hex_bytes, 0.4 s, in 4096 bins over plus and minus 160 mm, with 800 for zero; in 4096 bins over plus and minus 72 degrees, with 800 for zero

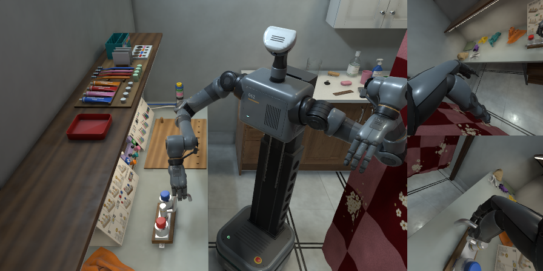R -91 973 888, 0 100 0, 13 0 -99, 14, tips 17 31 123, 25 61 125, 6 62 124, -13 40 67. L 486 613 724, 0 100 0, 69 0 72, 96, tips 17 13 122, 29 -106 123, 6 -107 125, -18 -107 121. Base. Camera 1158, 0 60 80, 100 0 0

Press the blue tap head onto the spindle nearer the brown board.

800800800800800800FFF80A88C7DA7F278D7F38007AF7EB8008017C3800800800800800800000800800800800800800800800800800800800800800800
